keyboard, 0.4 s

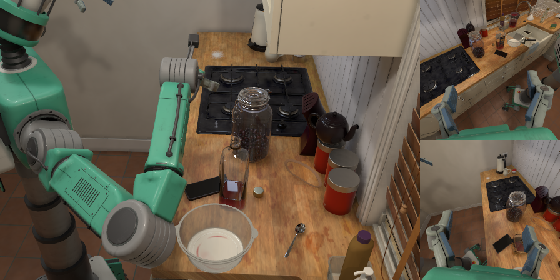R -49 529 978, 8 47 88, 90 35 -27, 116. L -391 522 1465, 67 56 -49, -52 -12 -85, 116. Base. Camera 996, 0 60 80, 100 1 0

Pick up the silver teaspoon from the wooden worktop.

R> a1 w1 L> a1 w1 B 2 -9 2.4
